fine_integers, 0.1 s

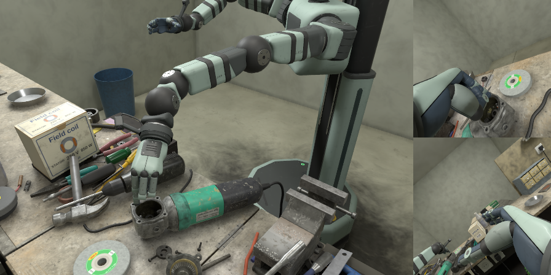R 577 -39 251, -16 99 6, 99 15 7, 81, tips 13 -10 103, 18 89 104, 3 90 105, -11 90 102. L 601 672 91, 19 32 -93, -1 -94 -33, 0, tips 18 -36 68, 15 -38 104, 5 -37 62, -9 -34 56. Camera 492 1119 505, -4 -85 -53, -100 6 -1
57697,-3880,25116,-10146,-12707,-11697,8060,1252,-1033,10330,1775,8897,10428,330,8962,10529,-1055,8988,10218,60058,67162,9063,-27928,582,-2712,0,1800,-3650,6792,1488,-3833,10398,511,-3673,6240,-856,-3380,5584

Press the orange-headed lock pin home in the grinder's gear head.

57686,-3885,25107,-10136,-12711,-11705,8060,1251,-1032,10330,1776,8897,10428,329,8961,10529,-1056,8988,10219,60064,67129,9056,-27926,581,-2719,0,1807,-3677,6793,1487,-3921,10389,505,-3688,6210,-858,-3380,5573
